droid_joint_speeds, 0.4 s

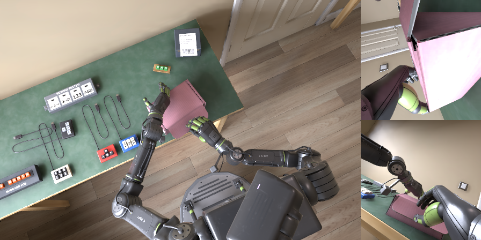R joints 10 26 -61 114 -63 -39 93, 424 31 78, 68 45 -59, 60 12 79, 20, tips 13 25 126, 21 61 125, 4 60 125, -13 57 121, -27 63 109. L joints 39 33 -54 91 19 -29 -39, 629 114 74, 86 18 -47, -20 98 0, 72, tips 16 -3 125, 21 -90 125, 4 -90 125, -13 -91 121, -27 -92 108. Torso joints 447. Base. Camera 146 178 1349, 25 -9 -96, -40 -91 -2

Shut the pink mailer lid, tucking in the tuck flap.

[0.03, -0.07, -0.15, 0.46, 0.87, -0.54, -0.76, 0.85, 0.005, 0.024, -0.005, 0.000, 0.000, 0.000, 0.000, 0.000, 0.000, 0.000, 0.008, 0.000, 0.000, 0.000, 0.000, 0.00, 0.00, 0.00, 0.00, 0.00, 0.00, 0.00, 0.26, 0.000, 0.000, 0.000, 0.000, 0.000, 0.000, 0.000, 0.000, 0.000, 0.000, 0.000, 0.000, 0.000, 0.000, 0.000, 0.000, 0.000, 0.000, 0.000]
